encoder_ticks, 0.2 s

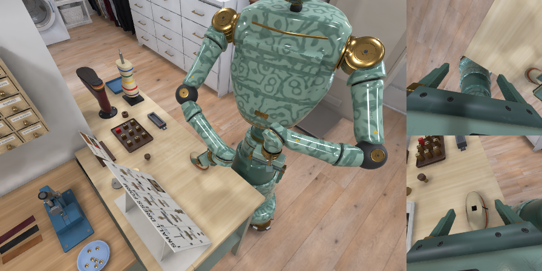R joints 53 13 -100 74 112 -141 58, 318 -191 872, -25 -66 -70, -94 35 0, 91. L joints 45 31 -75 116 85 -118 118, 328 101 960, 6 0 -100, 2 -100 0, 110. Torso joints 477. Base. Camera 874 151 1722, -58 -35 -74, -51 86 0
2651,2201,912,2894,3326,442,2708,91,2561,2399,1191,3370,3018,710,3393,110,477,0,0,2048

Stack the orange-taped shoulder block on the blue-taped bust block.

2641,2206,918,2890,3304,451,2694,91,2561,2399,1191,3370,3018,710,3394,110,477,0,0,2048
